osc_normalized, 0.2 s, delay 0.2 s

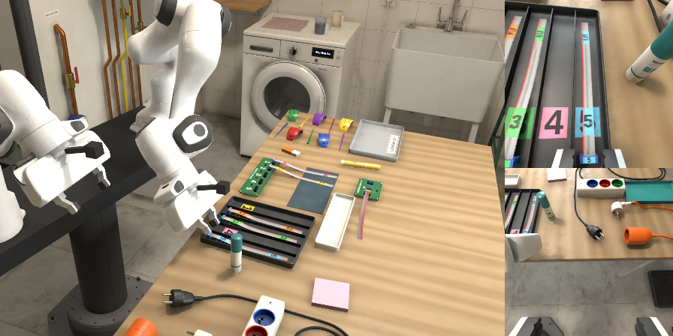R 470 -360 208, 62 11 -78, 17 -99 0, 80. L 604 -130 42, 65 1 -76, 14 -98 11, 22. Camera 1141 -875 747, -43 75 -51, 86 52 4

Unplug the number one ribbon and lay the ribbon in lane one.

[0.000, 0.000, 0.000, 0.000, 0.000, 0.000, -0.99, -0.021, 0.219, 0.057, 0.020, 0.010, 0.008, 0.29]
